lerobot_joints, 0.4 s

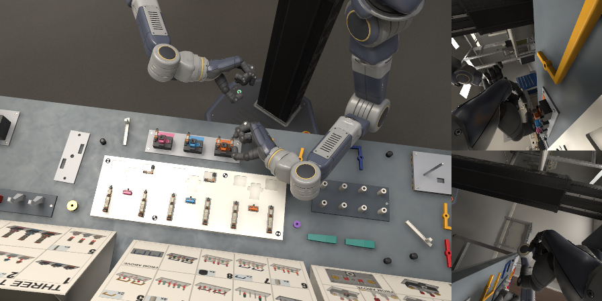R joints 52 46 -98 106 113 -77 -150, 247 36 93, 1 88 -47, -100 3 4, 19, tips 16 23 107, 17 71 108, 6 44 74, -10 40 66, -21 39 60. L joints 70 21 -71 96 90 -101 -153, 373 73 53, 43 -77 -47, 87 49 -1, 12, tips 17 -28 107, 18 -65 108, 6 -45 63, -10 -43 56, -22 -42 51. Torso joints 596. Base. Camera 705 274 1006, -30 -19 -93, -60 80 2
{"right_j1.pos": 52.1, "right_j2.pos": 46.2, "right_j3.pos": -98.4, "right_j4.pos": 105.8, "right_j5.pos": 113.1, "right_j6.pos": -77.2, "right_j7.pos": -149.7, "right_grip.pos": 20, "right_thumb_x.pos": 16.4, "right_thumb_y.pos": 23.2, "right_thumb_z.pos": 106.8, "right_index_x.pos": 16.8, "right_index_y.pos": 70.5, "right_index_z.pos": 107.7, "right_middle_x.pos": 6.3, "right_middle_y.pos": 43.9, "right_middle_z.pos": 73.9, "right_ring_x.pos": -9.6, "right_ring_y.pos": 40.1, "right_ring_z.pos": 65.6, "right_little_x.pos": -21.0, "right_little_y.pos": 38.7, "right_little_z.pos": 59.8, "left_j1.pos": 69.6, "left_j2.pos": 20.5, "left_j3.pos": -70.7, "left_j4.pos": 95.6, "left_j5.pos": 89.7, "left_j6.pos": -100.9, "left_j7.pos": -152.9, "left_grip.pos": 12, "left_thumb_x.pos": 17.4, "left_thumb_y.pos": -27.8, "left_thumb_z.pos": 106.8, "left_index_x.pos": 18.2, "left_index_y.pos": -64.6, "left_index_z.pos": 108.3, "left_middle_x.pos": 6.2, "left_middle_y.pos": -44.7, "left_middle_z.pos": 63.1, "left_ring_x.pos": -9.9, "left_ring_y.pos": -42.6, "left_ring_z.pos": 56.0, "left_little_x.pos": -22.1, "left_little_y.pos": -41.8, "left_little_z.pos": 50.6, "t1.pos": 595.9, "forward.pos": 0.0, "left.pos": 0.0, "turn_left.pos": 0.0}

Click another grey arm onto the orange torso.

{"right_j1.pos": 52.1, "right_j2.pos": 46.2, "right_j3.pos": -98.4, "right_j4.pos": 105.8, "right_j5.pos": 113.1, "right_j6.pos": -77.2, "right_j7.pos": -149.7, "right_grip.pos": 20, "right_thumb_x.pos": 16.0, "right_thumb_y.pos": 23.6, "right_thumb_z.pos": 107.1, "right_index_x.pos": 16.6, "right_index_y.pos": 70.6, "right_index_z.pos": 107.6, "right_middle_x.pos": 6.3, "right_middle_y.pos": 43.9, "right_middle_z.pos": 73.2, "right_ring_x.pos": -9.7, "right_ring_y.pos": 40.8, "right_ring_z.pos": 64.8, "right_little_x.pos": -20.7, "right_little_y.pos": 38.8, "right_little_z.pos": 59.9, "left_j1.pos": 71.1, "left_j2.pos": 18.7, "left_j3.pos": -71.2, "left_j4.pos": 96.4, "left_j5.pos": 88.3, "left_j6.pos": -100.4, "left_j7.pos": -153.3, "left_grip.pos": 0, "left_thumb_x.pos": 17.4, "left_thumb_y.pos": -34.6, "left_thumb_z.pos": 103.3, "left_index_x.pos": 18.7, "left_index_y.pos": -56.2, "left_index_z.pos": 104.6, "left_middle_x.pos": 6.2, "left_middle_y.pos": -44.2, "left_middle_z.pos": 63.7, "left_ring_x.pos": -10.0, "left_ring_y.pos": -42.8, "left_ring_z.pos": 55.7, "left_little_x.pos": -21.6, "left_little_y.pos": -41.4, "left_little_z.pos": 51.4, "t1.pos": 595.9, "forward.pos": 0.0, "left.pos": 0.0, "turn_left.pos": 0.0}
